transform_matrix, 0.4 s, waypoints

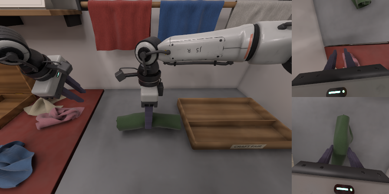R 469 -9 70, 0 0 -100, 100 1 0, 57. L 544 271 130, 50 -8 -86, -87 0 -50, 30. Base. Camera 157 0 413, 80 0 -60, 0 -100 0
right matrix: -0.011 1.000 0.000 0.469 1.000 0.011 0.003 -0.009 0.003 0.000 -1.000 0.070; gripper: 0.057
left matrix: -0.038 -0.866 0.499 0.544 -0.997 0.000 -0.076 0.271 0.066 -0.501 -0.863 0.130; gripper: 0.030
base: 0.000 0.000 0.000

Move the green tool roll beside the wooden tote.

right matrix: -0.011 1.000 -0.001 0.466 1.000 0.011 0.003 -0.010 0.003 -0.001 -1.000 0.073; gripper: 0.056
